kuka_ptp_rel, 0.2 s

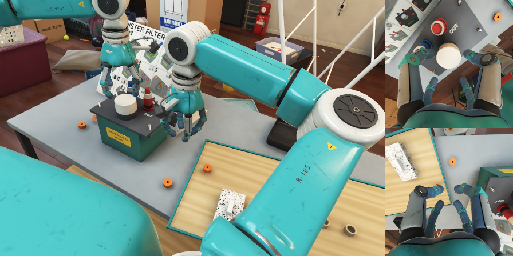R joints 98 49 -64 105 104 -98 46, 424 -121 175, 0 1 -100, 83 55 0, 33, tips 0 -23 123, 23 0 123, 0 23 123, -23 0 123. L joints 112 40 -77 83 -69 95 -34, 483 78 212, 0 1 -100, -19 -98 -1, 73, tips 0 43 123, 43 0 123, 0 -43 123, -43 0 123. Torso joints 315. Base. Camera -12 -280 566, 74 23 -63, 35 -94 6

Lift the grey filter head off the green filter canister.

R: PTP_REL {A1 0.52, A2 0.15, A3 0.23, A4 0.04, A5 0.42, A6 -0.29, A7 0.17}
R: GRIP(32.2)
L: PTP_REL {A1 -0.48, A2 -0.17, A3 -0.69, A4 0.84, A5 -0.45, A6 -1.25, A7 1.49}
L: GRIP(73.2)
SET_torso({t1 -3.4})
